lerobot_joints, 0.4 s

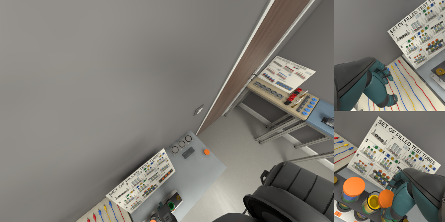R joints -28 10 -64 95 -60 -65 82, 118 50 169, 0 0 -100, 100 -1 0, 43, tips 14 17 124, 24 75 126, 6 75 125, -10 43 55. L joints 3 87 -103 124 -61 -57 134, 85 368 243, 0 0 -100, -100 1 0, 35, tips 15 -22 124, 24 -72 125, 6 -72 125, -10 -40 66. Torso joints 705. Base. Camera 217 -42 1057, 45 -34 -83, -60 -80 0
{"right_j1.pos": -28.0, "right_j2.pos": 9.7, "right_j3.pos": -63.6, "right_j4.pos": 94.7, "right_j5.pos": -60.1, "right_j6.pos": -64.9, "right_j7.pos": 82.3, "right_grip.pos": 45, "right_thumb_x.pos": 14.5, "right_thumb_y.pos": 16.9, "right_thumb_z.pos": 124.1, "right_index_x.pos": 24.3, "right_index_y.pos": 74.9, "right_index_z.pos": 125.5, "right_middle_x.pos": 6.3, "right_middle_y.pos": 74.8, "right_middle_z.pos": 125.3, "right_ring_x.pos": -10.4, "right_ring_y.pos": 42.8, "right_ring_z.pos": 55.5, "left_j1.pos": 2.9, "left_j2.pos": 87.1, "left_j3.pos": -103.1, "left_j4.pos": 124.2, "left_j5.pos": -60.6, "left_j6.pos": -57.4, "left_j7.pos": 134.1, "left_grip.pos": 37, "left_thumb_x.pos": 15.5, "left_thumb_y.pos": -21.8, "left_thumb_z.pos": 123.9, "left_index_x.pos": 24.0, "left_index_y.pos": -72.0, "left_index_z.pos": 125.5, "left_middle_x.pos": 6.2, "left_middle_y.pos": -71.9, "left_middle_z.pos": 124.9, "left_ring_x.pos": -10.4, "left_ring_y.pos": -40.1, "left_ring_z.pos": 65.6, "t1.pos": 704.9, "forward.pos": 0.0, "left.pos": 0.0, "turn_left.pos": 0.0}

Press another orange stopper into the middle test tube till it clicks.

{"right_j1.pos": -27.5, "right_j2.pos": 6.6, "right_j3.pos": -64.4, "right_j4.pos": 91.6, "right_j5.pos": -60.8, "right_j6.pos": -64.9, "right_j7.pos": 82.5, "right_grip.pos": 29, "right_thumb_x.pos": 16.5, "right_thumb_y.pos": 31.9, "right_thumb_z.pos": 122.1, "right_index_x.pos": 23.4, "right_index_y.pos": 68.0, "right_index_z.pos": 124.5, "right_middle_x.pos": 6.2, "right_middle_y.pos": 66.8, "right_middle_z.pos": 123.4, "right_ring_x.pos": -10.3, "right_ring_y.pos": 42.0, "right_ring_z.pos": 56.1, "left_j1.pos": 2.9, "left_j2.pos": 87.1, "left_j3.pos": -103.1, "left_j4.pos": 124.2, "left_j5.pos": -60.7, "left_j6.pos": -57.3, "left_j7.pos": 134.1, "left_grip.pos": 37, "left_thumb_x.pos": 15.3, "left_thumb_y.pos": -21.9, "left_thumb_z.pos": 123.9, "left_index_x.pos": 23.9, "left_index_y.pos": -71.9, "left_index_z.pos": 125.5, "left_middle_x.pos": 6.3, "left_middle_y.pos": -72.1, "left_middle_z.pos": 124.9, "left_ring_x.pos": -10.4, "left_ring_y.pos": -40.1, "left_ring_z.pos": 65.7, "t1.pos": 704.9, "forward.pos": 0.0, "left.pos": 0.0, "turn_left.pos": 0.0}
